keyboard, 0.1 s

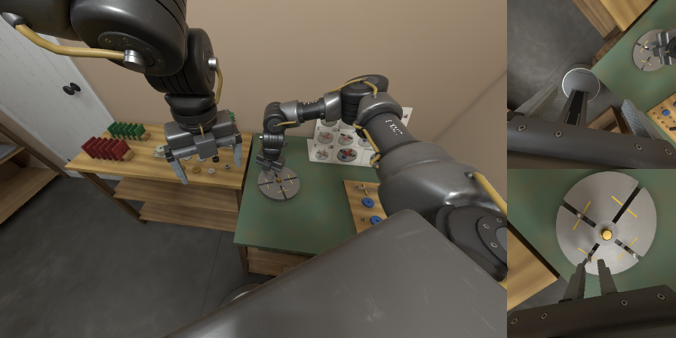R 68 585 470, 0 100 0, 87 0 -49, 22. L -93 284 246, 0 100 0, 92 0 40, 110. Base. Camera 673, 0 76 65, 100 0 0

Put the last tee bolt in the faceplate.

R> d19 r3 s4 e2
